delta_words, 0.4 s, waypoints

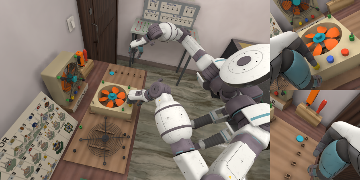R 74 680 960, 0 100 1, -98 0 18, 13, tips 22 34 153, 23 82 154, 9 54 93. L 81 745 551, 2 99 14, 98 1 -18, 14, tips 21 -34 153, 23 -82 155, 8 -55 93. Base. Camera 1697, 8 74 66, 99 -11 0

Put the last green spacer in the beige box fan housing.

R right 0 open 1t500500500i500500500m500500501 L left 33 up 33 near 13 open 1t500500500i500500500m500500500 B500500500
